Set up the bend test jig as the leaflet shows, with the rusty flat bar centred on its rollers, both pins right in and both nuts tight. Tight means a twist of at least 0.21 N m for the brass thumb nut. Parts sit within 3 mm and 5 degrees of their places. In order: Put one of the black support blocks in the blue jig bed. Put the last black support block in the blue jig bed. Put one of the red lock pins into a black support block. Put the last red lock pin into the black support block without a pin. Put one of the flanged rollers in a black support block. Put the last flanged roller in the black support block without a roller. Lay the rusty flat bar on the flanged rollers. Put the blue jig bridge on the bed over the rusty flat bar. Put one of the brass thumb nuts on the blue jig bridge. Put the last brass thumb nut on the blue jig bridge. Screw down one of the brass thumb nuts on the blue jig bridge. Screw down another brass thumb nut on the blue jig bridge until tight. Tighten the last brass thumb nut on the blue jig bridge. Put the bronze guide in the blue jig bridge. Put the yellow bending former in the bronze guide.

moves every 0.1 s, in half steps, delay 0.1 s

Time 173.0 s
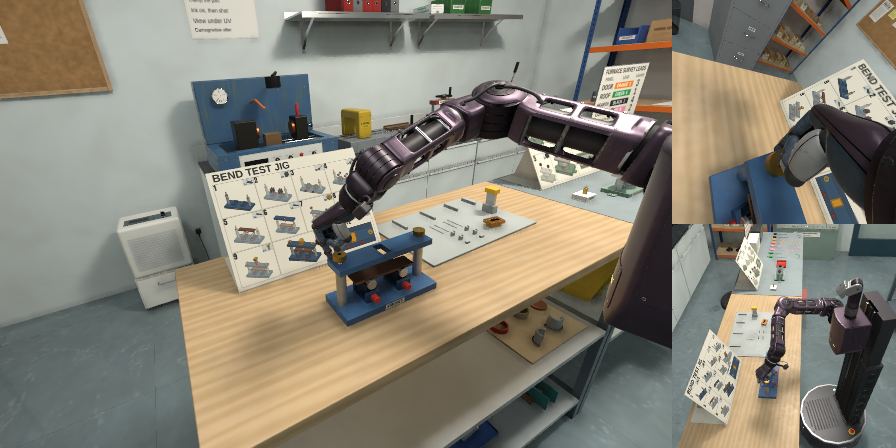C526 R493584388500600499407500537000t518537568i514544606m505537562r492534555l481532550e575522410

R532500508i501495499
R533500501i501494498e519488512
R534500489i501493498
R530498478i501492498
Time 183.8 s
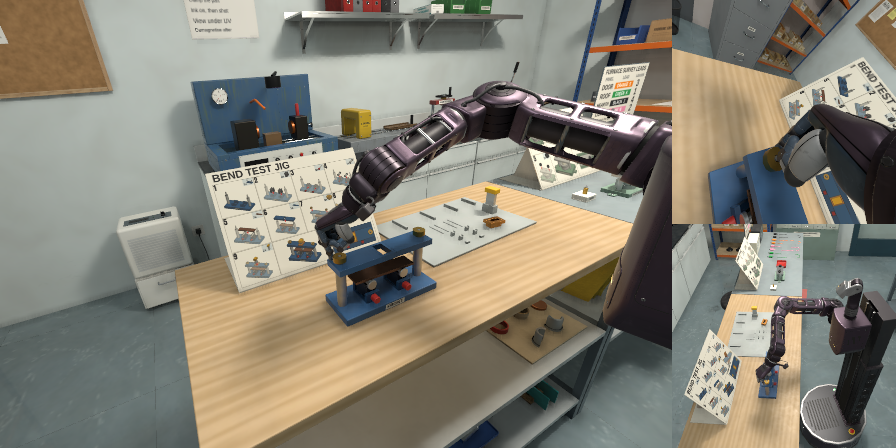C526 R495585389500600500407500537000t518537568i514547606m505537562r492534555l481532550e576522411

R521500522i500495499
R513500514i500495499
Ri500497499
R500500498
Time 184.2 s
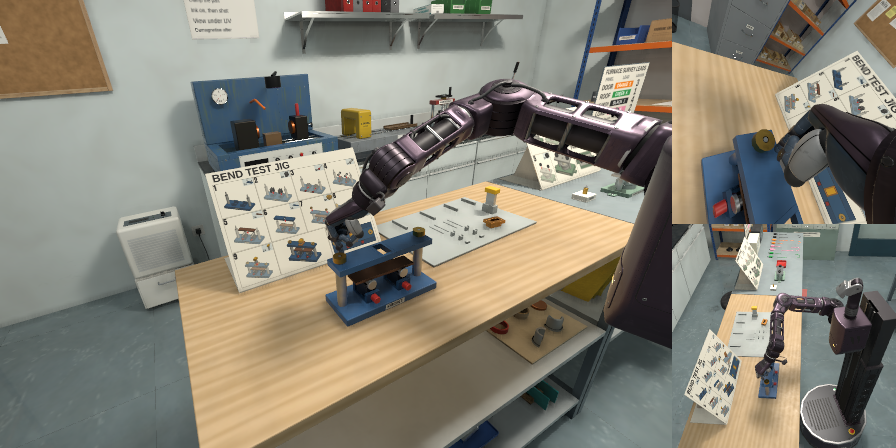C526 R498585393500600500407500537000t518537568i514541605m505537562r492534555l481532550e579523413

Ri500499500
hold
R502492498e499488496
R500480498
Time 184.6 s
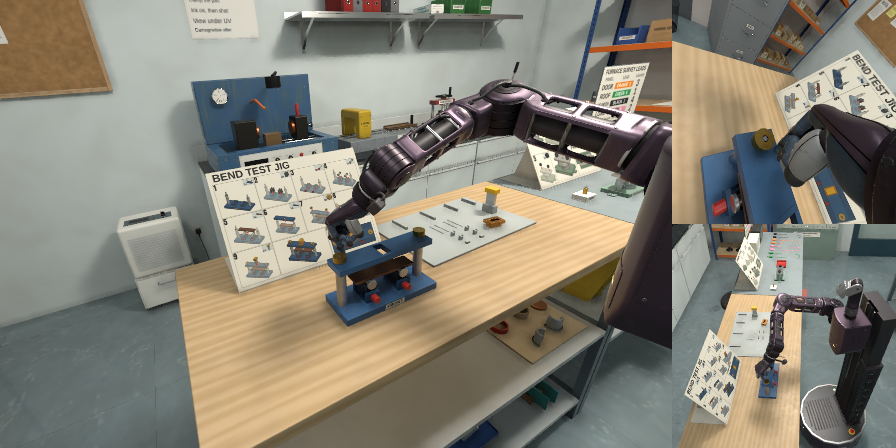C526 R498585393500600499407501537000t518537568i515539604m505537562r492534555l481532550e579522413

R500476498
hold
R502494498
hold
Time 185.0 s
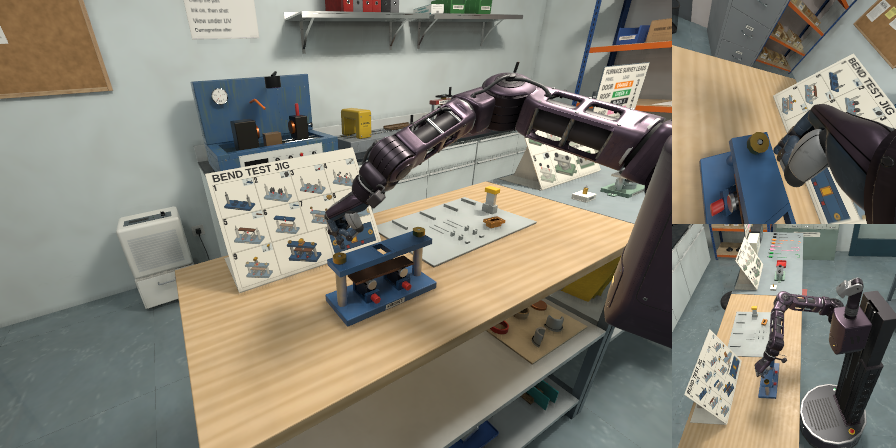C526 R498582393500600500407501537000t518537568i515539604m505537562r492534555l481532550e579520413

hold
Ri500501500
Rt500500506i499508502
Rt498493524i497524504
Rt496473536i497541502
Rt496457529i499541499l501500500
